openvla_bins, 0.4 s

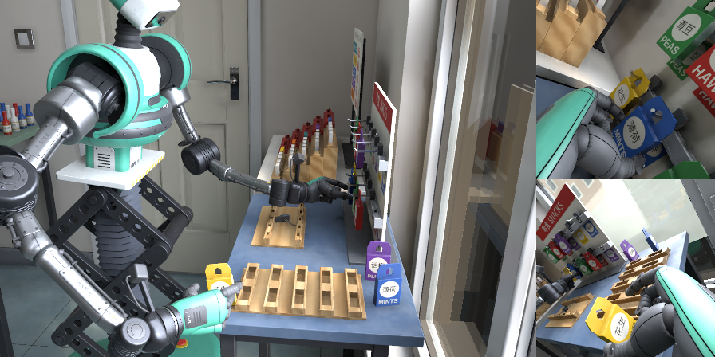R -101 211 964, 9 -11 99, 99 -9 -10, 47, tips 15 4 124, 15 89 126, 6 44 74, -10 40 66, -21 39 60. L 231 40 1417, 97 26 -1, -10 32 -94, 30, tips 15 -16 124, 15 -77 125, 6 -45 63, -10 -42 56, -22 -42 51. Base. Camera 583, 0 -94 -33

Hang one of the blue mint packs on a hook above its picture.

129 128 140 125 128 126 125 128 128 128 128 128 128 128 128 128 128 128 128 128 128 128 136 131 128 128 128 128 41 128 128 128 128 128 128 128 128 128 128 128 128 128 128 128 128 128 128
